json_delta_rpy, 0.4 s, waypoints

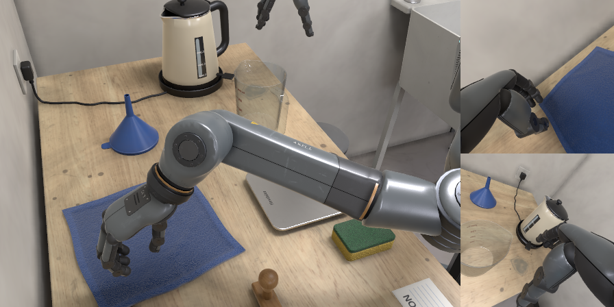R 507 38 215, 0 0 -100, 100 0 0, 96, tips 17 -13 122, 29 106 124, 6 107 125, -18 107 121. L 518 656 104, -1 -2 -100, -73 -68 2, 30, tips 17 -22 123, 25 -67 124, 6 -70 124, -15 -70 121. Camera 206 993 657, 32 -70 -64, -91 -42 0

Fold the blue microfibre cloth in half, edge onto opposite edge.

{"right": {"position": {"x": -0.4, "y": -0.4, "z": 0.1}}, "left": {"position": {"x": 57.3, "y": 42.9, "z": -55.0}, "rotation": {"roll": 0.4, "pitch": -0.4, "yaw": 13.5}, "thumb": {"thumb_x": -0.1, "thumb_y": -1.1, "thumb_z": 0.4}, "index": {"index_x": 0.3, "index_y": -2.7, "index_z": 0.9}, "middle": {"middle_x": 0.0, "middle_y": -0.7, "middle_z": 0.5}, "ring": {"ring_x": 0.1, "ring_y": -0.1, "ring_z": 0.0}}}
